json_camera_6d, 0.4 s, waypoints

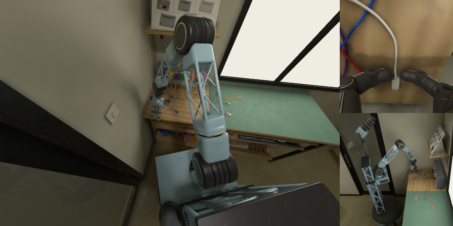R -115 -35 1057, -13 58 80, -12 79 -60, 13, tips 0 -19 158, 30 125 157, 0 18 160, -30 124 158. Base. Camera 1626, 0 -58 -82
{"arm": {"position": [-0.115, -0.035, 1.057], "rotation": [0.984, 0.176, 0.035, -0.120, 0.795, -0.595], "gripper": 0.013, "thumb": [0.000, -0.019, 0.158], "index": [0.030, 0.125, 0.157], "middle": [0.000, 0.018, 0.160], "ring": [-0.030, 0.124, 0.158]}, "base": [0.000, 0.000, 0.000]}

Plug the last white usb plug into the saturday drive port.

{"arm": {"position": [-0.120, -0.035, 1.058], "rotation": [0.984, 0.177, 0.035, -0.121, 0.795, -0.595], "gripper": 0.014, "thumb": [0.000, -0.020, 0.158], "index": [0.030, 0.125, 0.156], "middle": [0.000, 0.018, 0.161], "ring": [-0.030, 0.125, 0.156]}, "base": [0.000, 0.000, 0.000]}
